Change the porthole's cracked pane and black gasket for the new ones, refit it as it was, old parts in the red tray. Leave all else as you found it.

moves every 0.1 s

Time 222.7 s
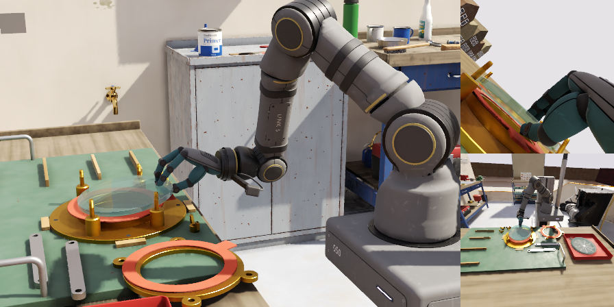C517 R469601542421555475447417484009t511523604i514543605m504545604e532527527

hold
R496503498
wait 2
R496502498
R496501498
R496500498
R496499497
R496499497t503519495m500497499
R495499496
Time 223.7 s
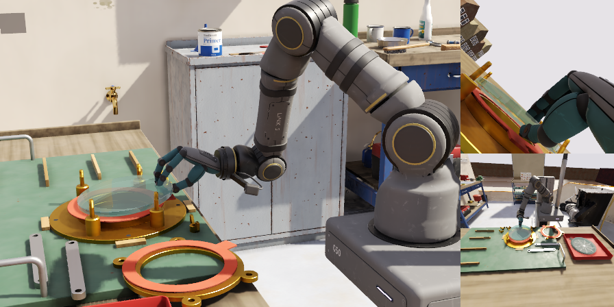C517 R468600542421556475447417484009t511521604i515541605m504543604e532527527

R494499496
R493500496
hold
Rm500499499
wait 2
R497500498t504530489i501483491m500497499
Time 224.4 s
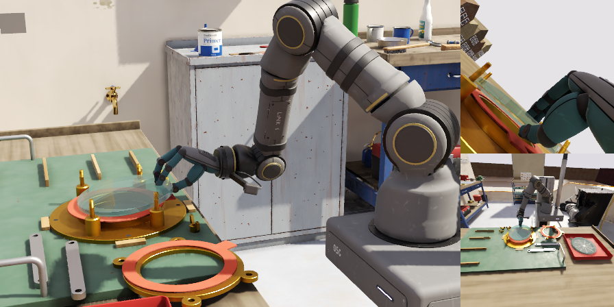C517 R468600541421556475447417484009t511520604i515540604m504543603e532526527

R500499499t505534486i500480488m500496498
R502498501m500495498
R504496501i498481489
R503492501t503532487m500494497
R501486500
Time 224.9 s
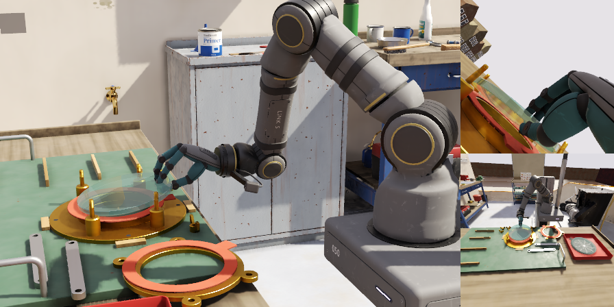C517 R468598542421555474447416484007t513523604i518542605m504544604e533526527

R497477498
R492470496
R487464494501500497500
R482461493502500495500
R477460491504500490500
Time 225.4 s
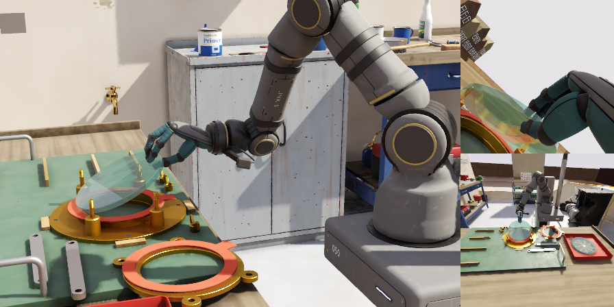C517 R464587540423558475444419483005t512525603i518542605m504543604e538518521

R473461490505499485500
R469464488507500481500
R466467488507500479500t504527488i497479488m500492496
R463471487508500478500
R461474486508500478500
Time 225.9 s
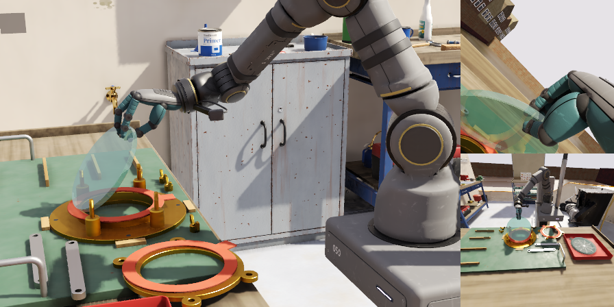C517 R452574537442579480425438476004t510527603i518542605m502545605e547510512

R458478485508500478500
R458482485507501479500
R463482488506501483500t506525490i497477487m502491495
R472480490505501486500
R483476494504501491500
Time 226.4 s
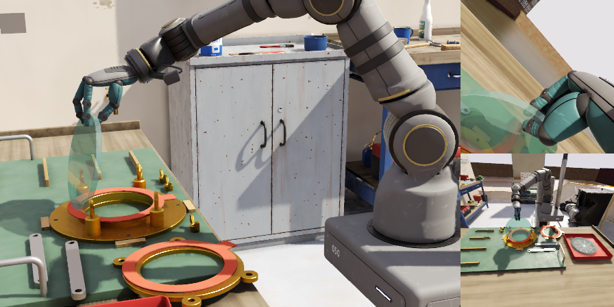C517 R438567532465593488412462472004t511527603i518543605m502545605e542512509

R492472496503501494500m502489494
R499477498
R501485499
R501492499
Rm501488493
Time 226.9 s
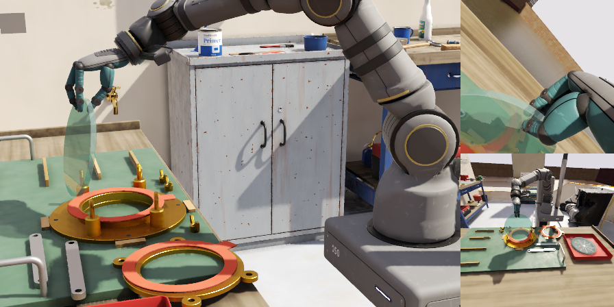C517 R436561532468594490410467472004t511527603i518542605m504545606e541512507

hold
hold
R502502499m497486491
R502507499
R502511500t507525489i497478487
